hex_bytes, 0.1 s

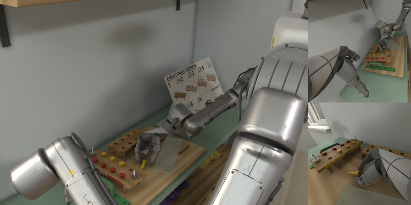R -23 730 983, -18 77 -61, -96 0 28, 15, tips 15 28 134, 17 73 135, 7 47 81, -11 44 71. L -205 540 644, 6 93 35, 12 34 -93, 104, tips 9 10 133, 25 -112 135, 7 -113 135, -11 -113 131. Camera 759, 1 44 90, 100 -2 0

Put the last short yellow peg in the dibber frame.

8057FB806800800800EBF80081A8008007ED800800800800800800800800801800800800800000800800800800800800800800800800800800
